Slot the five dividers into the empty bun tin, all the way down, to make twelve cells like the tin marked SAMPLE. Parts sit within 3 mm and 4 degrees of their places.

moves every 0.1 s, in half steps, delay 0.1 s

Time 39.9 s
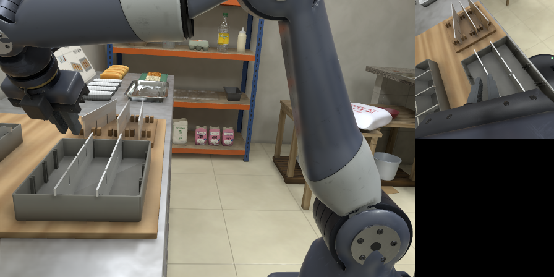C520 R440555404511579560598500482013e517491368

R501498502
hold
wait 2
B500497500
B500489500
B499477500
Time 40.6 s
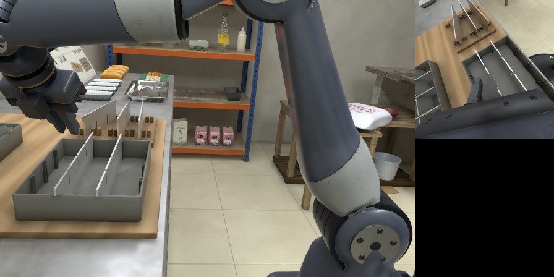C520 R440554406511579560598500482013e517491369

B499465500
B499455501
B499448501
B498442500
B498438500
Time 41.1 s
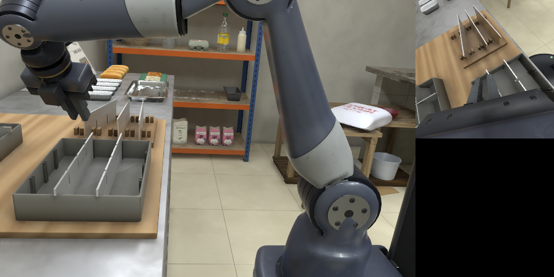C520 R438554431511579560598500482013e515491395

B499436501
B499438501
B498441500
B498447500
B499454501
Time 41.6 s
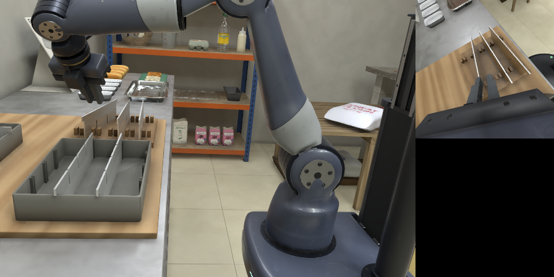C520 R436554464511579560598500482013e513491428

B500464501
B500476500
B499488500
hold
hold
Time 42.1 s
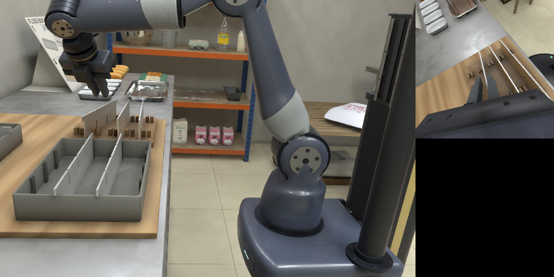C520 R435554475511579560598500482013e512491439

hold
hold
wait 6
R501516504
R499536508
R499544508500502500500
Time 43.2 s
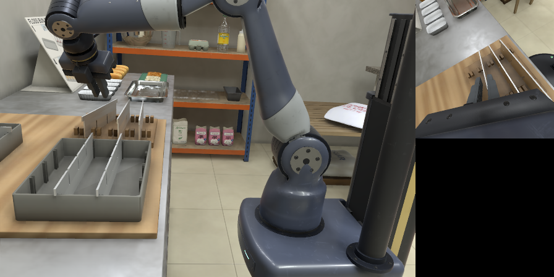C520 R435557476511579560598500482013e511491439

R501540504
R501530502
R503518500
R503508500
hold
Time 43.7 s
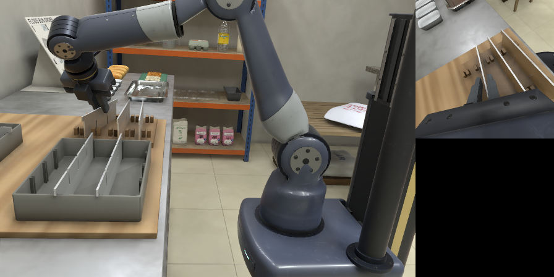C520 R435566476511579560598500482013e509492439

hold
R500498500500500500487
hold
hold
hold
hold
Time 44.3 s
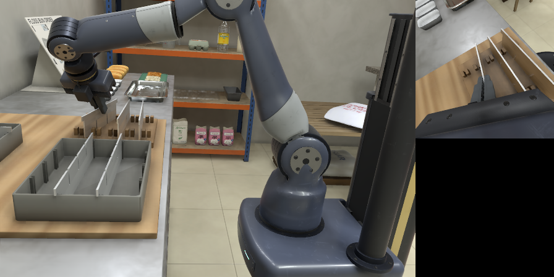C520 R435566476511579560598500482002e509492439

hold
hold
hold
R503498500
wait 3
R503476500
R503452500
R504428495500496500500
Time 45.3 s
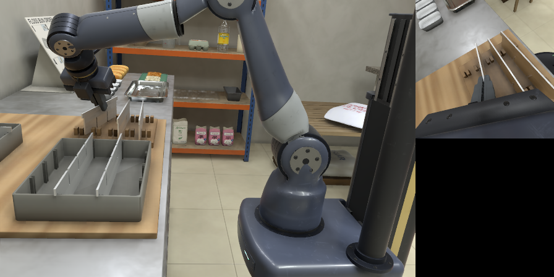C520 R435561476511579560598500482002e510492439

R502418486500490500500
R506440467500478500500
R510474451500468500500
R511492443500464500500
R511498440497464500500
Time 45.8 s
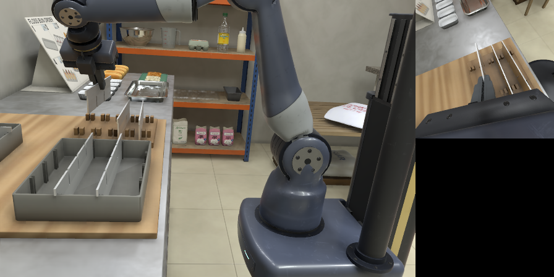C520 R436548466498579561600500504002e521486436

R511500440497464500500
R511500440499464498500
R511500440499464498500
R511500440497464500500
R511500440497464500500
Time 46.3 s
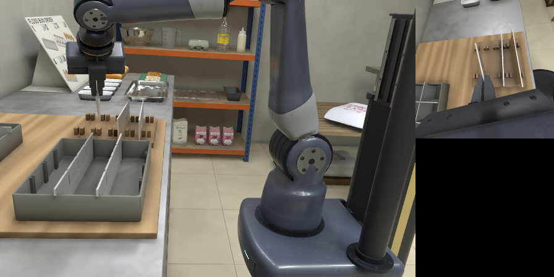C520 R439548449478580556593499538002e533483434

R511498440499462498500
R511500440499462498500
R511500440497464500500
R510500439497464500500
R512500437497464500500
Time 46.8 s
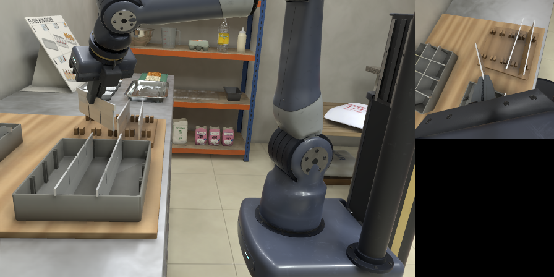C520 R442549432461581544574499568002e542481434

R512500437499464498500
R512498437499462498500
R513500439497462500500
R513500439497464500500
R513500439499464498500
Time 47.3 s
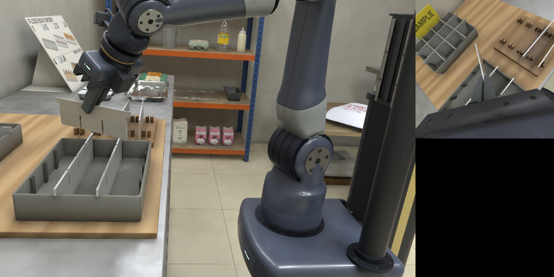C520 R445549415449582527546499589002e548480435

R514500436499464498500
R514500436497464500500
R513500439497464500500
R515498438499462498500
R516498440499464498500
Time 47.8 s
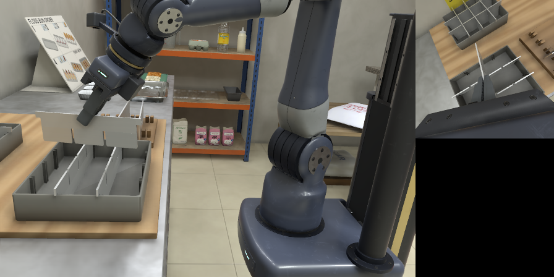C520 R448549397444582508512499599002e551480436

R513500449498470501500
R510504459498476501500
R507514473499484498500
R503520488499492498500
R502514499
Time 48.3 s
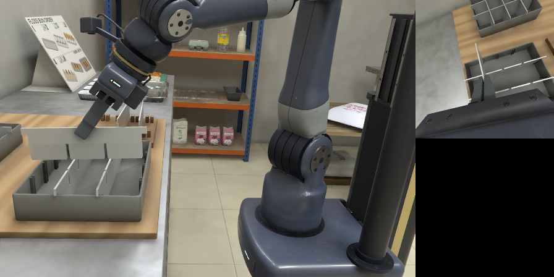C520 R450552387444583496493500600002e551480436

R501504502500498500500
hold
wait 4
R498500501
hold
hold
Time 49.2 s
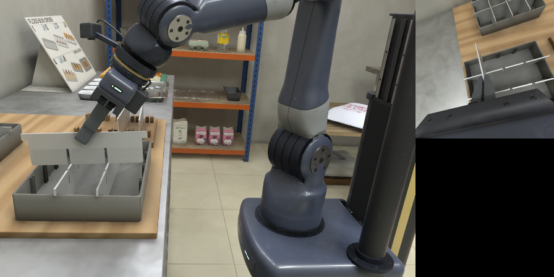C520 R450553387444583496492500600002e550480435

hold
R500504497498500501500
R501512494
R501522494
R500526497
R498520501
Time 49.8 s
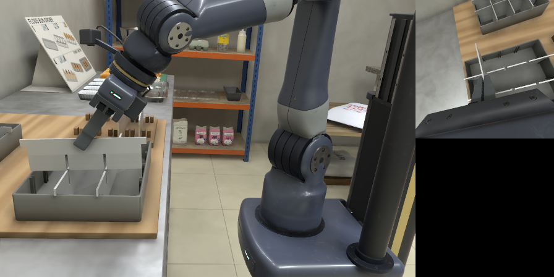C520 R450556386444582495492500600002e549480434

R495512503
R497510502
R500510500499500506500
R501512502499500508500
R501512502500500507500
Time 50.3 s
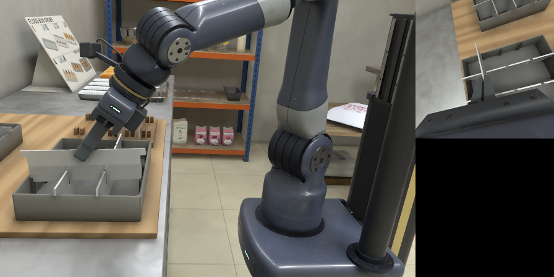C520 R450560386442581495492500600002e549480434

R500510500500500503500
hold
hold
R501512502500500503500
R501524502
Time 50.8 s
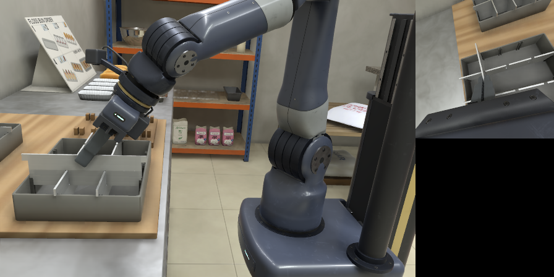C520 R450562386440580495492500600002e548480434

R500528500
R501526502
R501520502
R501512502
hold
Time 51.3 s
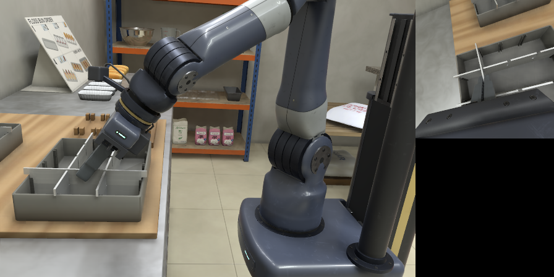C520 R451568386439579495492500600002e546480432

hold
R500506500500500500511
hold
hold
hold
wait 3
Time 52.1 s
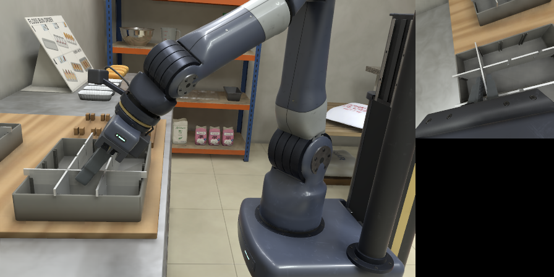C520 R450569386439579495492500600013e546481432

hold
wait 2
R501476502
R501454504
R498438518500508500500
R498436536500518500500
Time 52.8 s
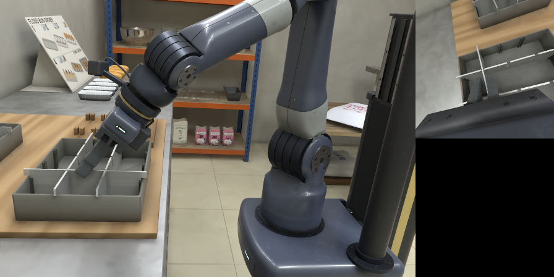C520 R451563386439579495493500600013e549480435

R497460554500526500500
R494488568500532500500
R495500575500536500500
R496500577500538500500
R496500577500538500500
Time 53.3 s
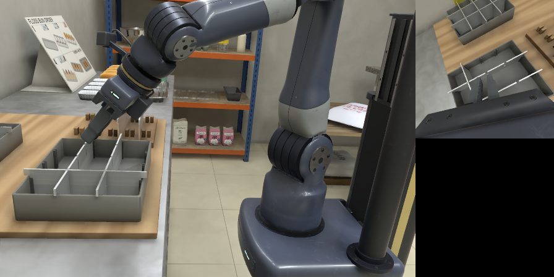C520 R450556403440579512521501598013e553480437

R497500576500538500500
R497500576502536499500
R496500574502536499500
R498502573501536502500
R499500572501536502500
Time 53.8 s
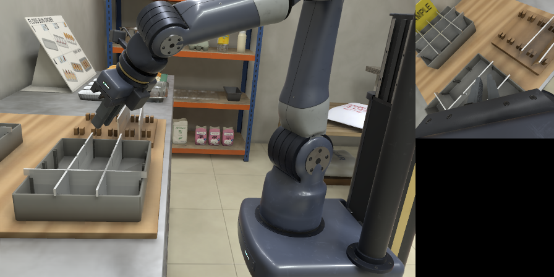C520 R449556423448579532553501585013e552480437

R499500574502538499500
R498500573502536499500
R498500573500536500500
R501500573500538500500
R501500573500538500500
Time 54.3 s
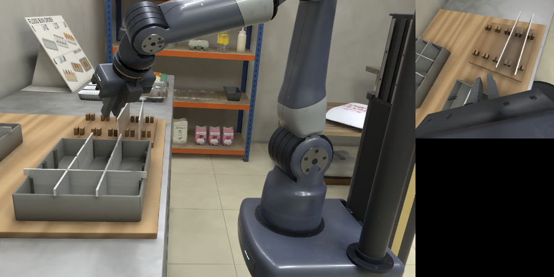C520 R448556444462579548579501561013e547480436

R501500573500536500500
R499500572502536499500
R500500569502536499500
R501500570500536500500
R502500568501534502500
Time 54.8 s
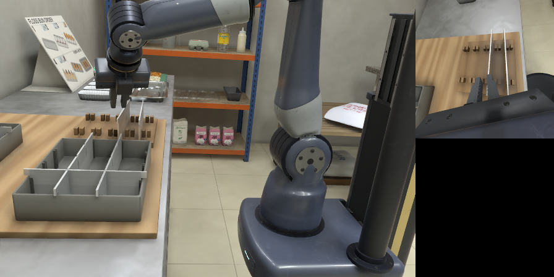C520 R449556463481580557595500530013e538481437

R500500559503530500500
R499500547502526499500
R500500534500518500500
R502500523500512500500
hold
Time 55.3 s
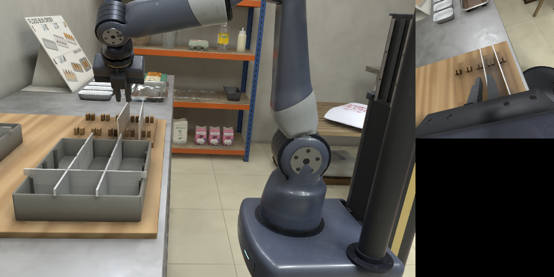C520 R449557476495580560600500507013e531483439

R500498503
hold
hold
hold
R501514502
R500530500
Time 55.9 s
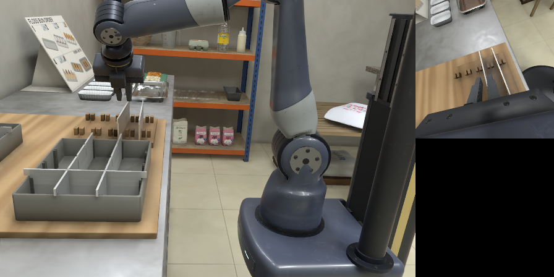C520 R449557477496579561600500506013e531483439

R500534500
R500532500
R500524500
R500514500
R501506502
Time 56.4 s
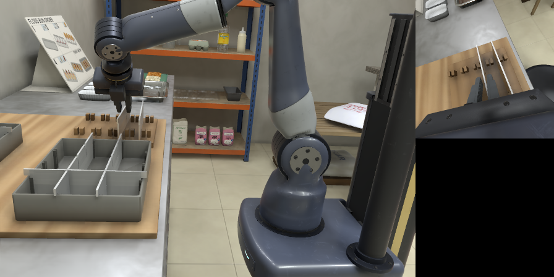C520 R448565477497579561600500506013e528484439

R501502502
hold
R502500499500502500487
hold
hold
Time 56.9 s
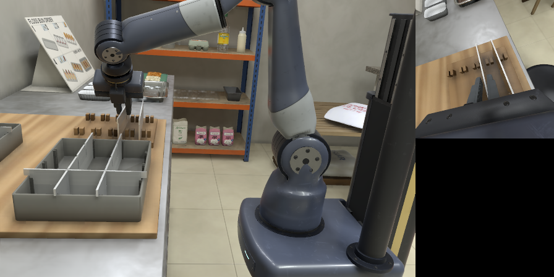C520 R449566477497579561600500505007e528484439

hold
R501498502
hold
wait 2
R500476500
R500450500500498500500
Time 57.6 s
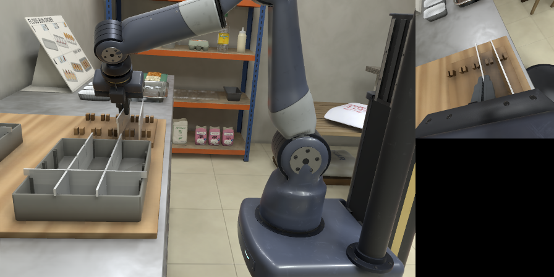C520 R449565477497579561600500505002e528484439

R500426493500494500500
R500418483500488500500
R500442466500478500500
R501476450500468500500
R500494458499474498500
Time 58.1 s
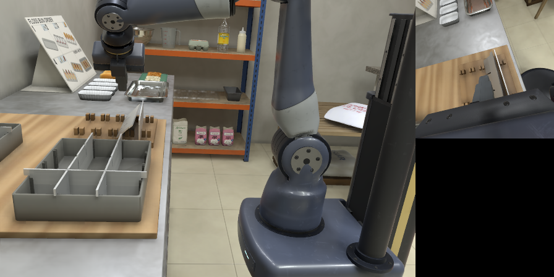C520 R448548471489579560598500518000e538481438

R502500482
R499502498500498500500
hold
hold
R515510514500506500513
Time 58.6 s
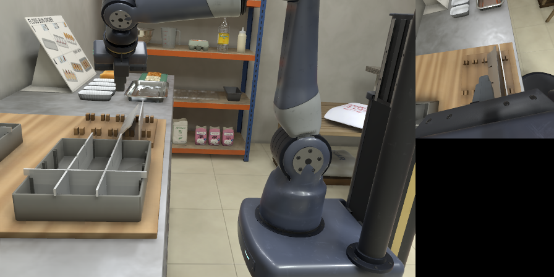C520 R448548467484580559596499526000e539481438

R531520527500512500500
R541528537500516500500
R543532540501516502500
R536526533501512502500
R525516521500510500500
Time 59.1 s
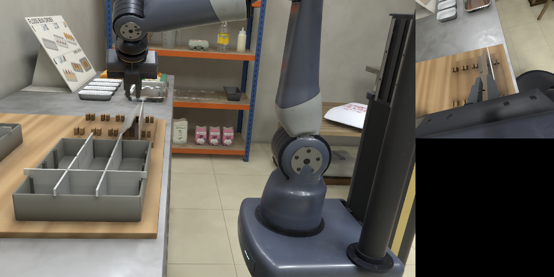C520 R457555475491579560599500515013e543481439

R513508511
hold
hold
hold
hold
R500512500
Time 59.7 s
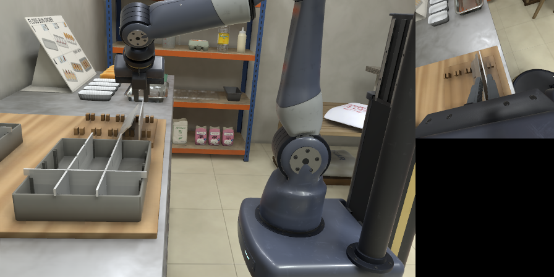C520 R459557477493579561599500512013e543481439

R502524499
R503528500
R503526500
R500520500
R500512500
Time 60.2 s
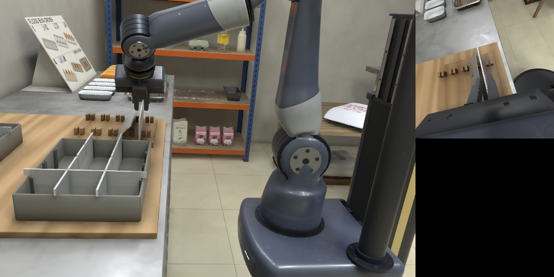C520 R460563477493579561599500512013e541481439

R500506500
hold
hold
R501498502500500500487
hold
hold
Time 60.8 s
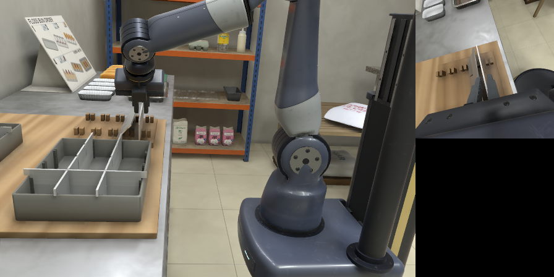C520 R460564477493579561599500512008e540481439

R500500500
hold
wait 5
R502500499
hold
hold
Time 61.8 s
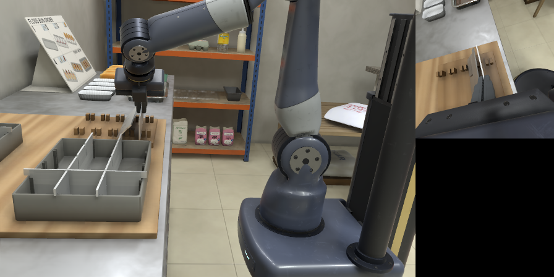C520 R460564477493579561599500512002e540481439

hold
R500478500
R500454500
R499430496500496500500
R498418487500490500500
R496440466500480500500
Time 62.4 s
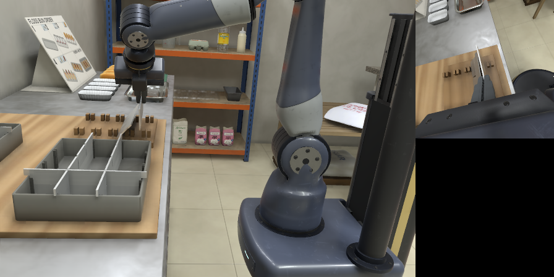C520 R459552476491579560599500514002e546480439

R493472449500470500500
R490492441499466498500
R490500441497464500500
R490502441497464500500
R491500440499464498500
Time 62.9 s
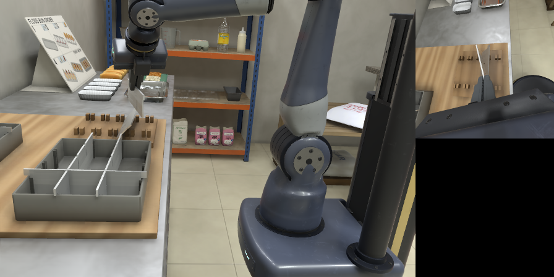C520 R457547461475580555590499543002e554480439

R491500440499464498500
R492500437497464500500
R492500437497464500500
R493500439499462498500
R493502439499462498500
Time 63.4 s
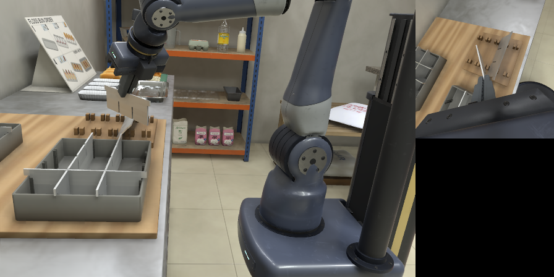C520 R454547444459581542570499571002e559480440

R490500438497464500500
R492500437497464500500
R492500437499464498500
R495500437499464498500
R494500436497464500500
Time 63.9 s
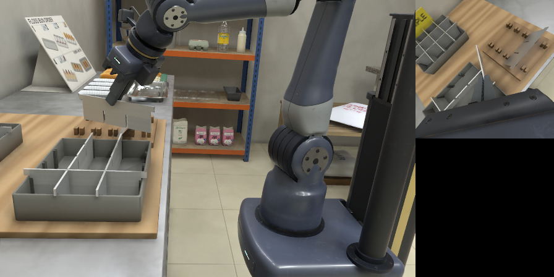C520 R452547426448582525542498591002e560480440

R495500437497464500500
R495500437499464498500
R495498437497464500500
R494500440497464500500
R496502449499470498500
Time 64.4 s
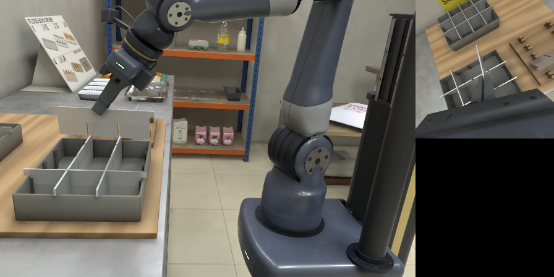C520 R450547409443582505509500600002e558480440

R497504458500476500500
R500514473498484501500
R501520487497492500500
R500514497
hold
